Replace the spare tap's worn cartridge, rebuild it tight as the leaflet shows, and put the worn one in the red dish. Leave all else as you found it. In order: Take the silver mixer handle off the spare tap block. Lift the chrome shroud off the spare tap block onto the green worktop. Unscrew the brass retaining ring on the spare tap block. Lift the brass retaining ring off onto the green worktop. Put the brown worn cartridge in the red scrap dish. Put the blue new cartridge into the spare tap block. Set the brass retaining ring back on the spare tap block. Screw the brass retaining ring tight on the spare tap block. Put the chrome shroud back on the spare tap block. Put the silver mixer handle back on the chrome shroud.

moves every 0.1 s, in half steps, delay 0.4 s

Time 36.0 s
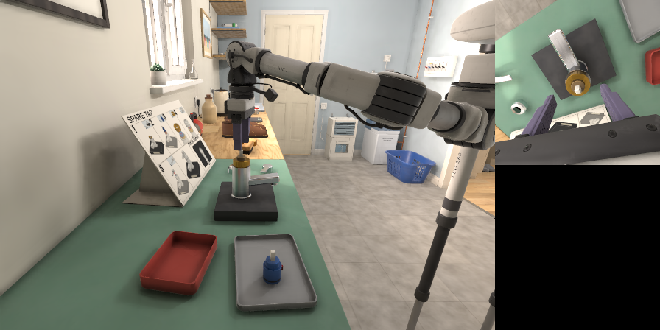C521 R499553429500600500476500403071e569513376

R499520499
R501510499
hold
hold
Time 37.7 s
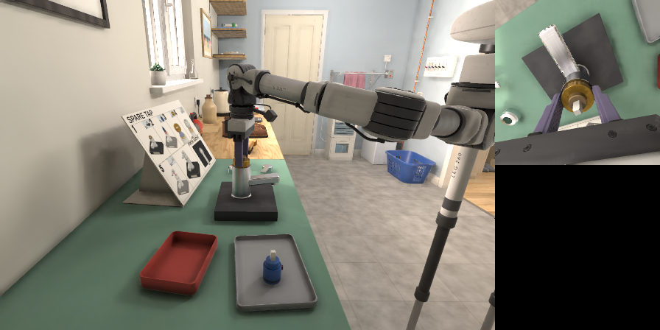C521 R499563429500600500476501403048e569518374

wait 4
R500496500500450500500
R500496500500400500500
R500496500500382500500
R499496499500380500500
R499496499501380501500
R499496499501380501500
R499496499501380501500e501498499
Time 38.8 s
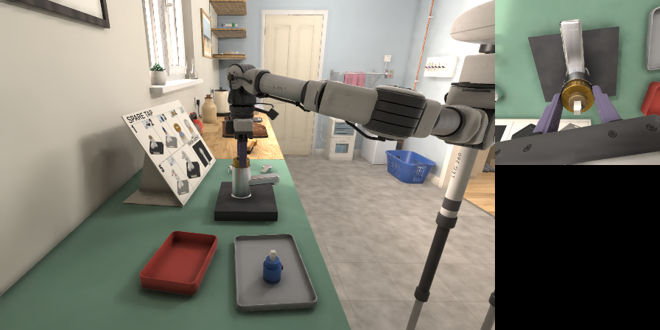C521 R499563430500600500533500406048e570517374

R500496497501380501500
R500496497501380501500
R500496497501380501500
R501496499501380501500
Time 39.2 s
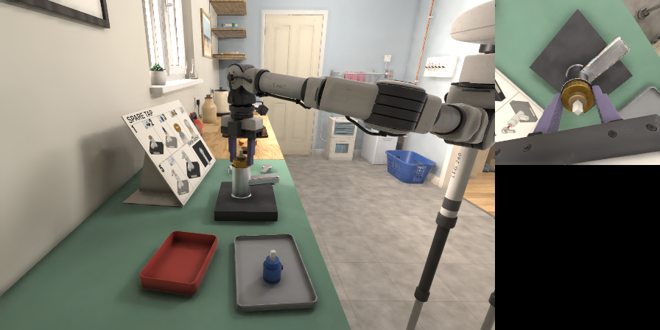C521 R498563430500600500594499467048e570515374

R503496497501380501500
R503496497500380500500
R503496497500380500500
R504496498501380499500
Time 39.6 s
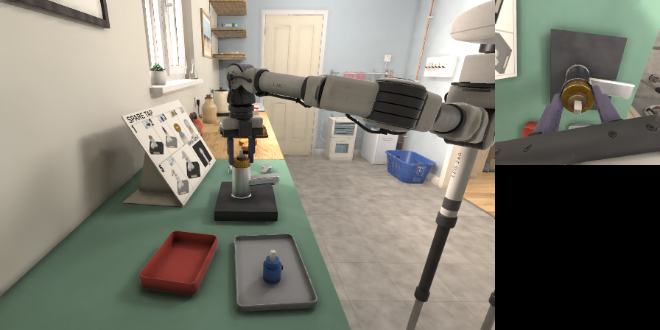C521 R498563430500600500585500553048e570514374

R504496498501380499500
R503496500501380499500
R503496500503380500500
R504496501503380500500
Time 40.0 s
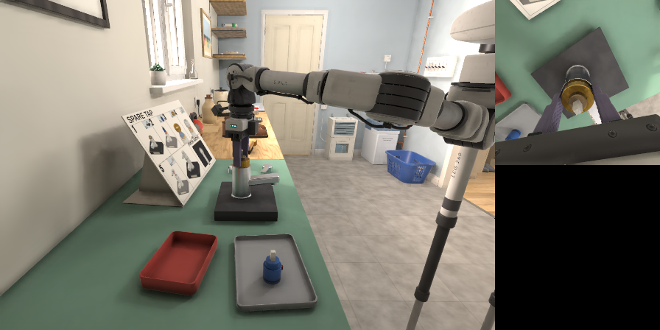C521 R498563429500600500512500599048e571511375

R504496501503380500500
R503496503503380500500
R503496503503388500500
R501496501501430501500
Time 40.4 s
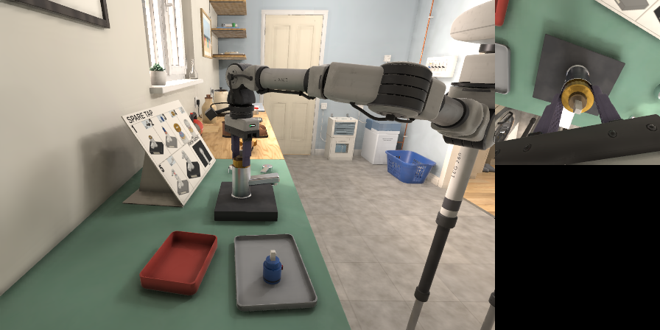C521 R498563429500600500430500571048e572507375

hold
hold
hold
R500496503501500501510
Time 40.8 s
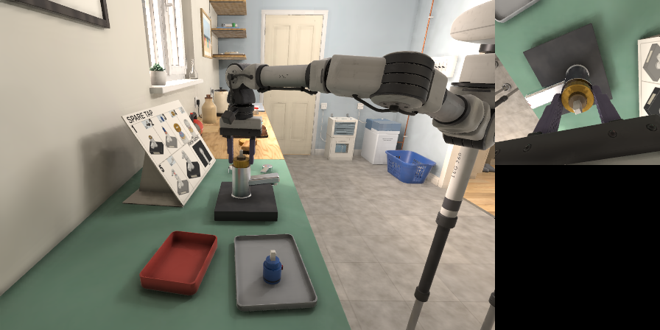C521 R498563429501600500400501504048e572503376

hold
hold
hold
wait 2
R501502499500526500500
